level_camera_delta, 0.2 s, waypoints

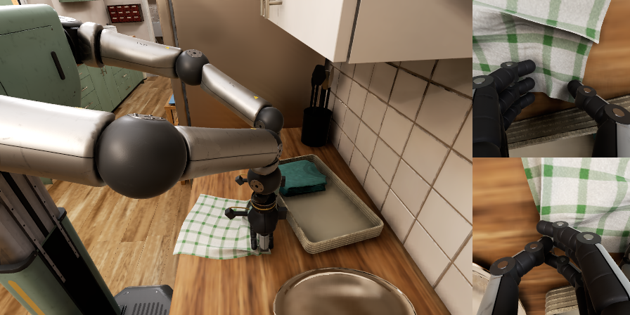R 47 584 452, 0 100 1, -1 -1 100, 0, tips 0 -7 144, 23 -7 143, 0 8 149, -23 -5 144. L 72 596 600, -1 100 0, 13 0 99, 39, tips 0 29 145, 23 -27 146, 0 -28 146, -23 -28 146. Base. Camera 1524, -2 55 84, 100 4 0

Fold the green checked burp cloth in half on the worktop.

R501500500500500500500t500510495i500501501m500484494r500499499 L500503499500499500494t500496500i500504500m500504500r500504500 B500500500
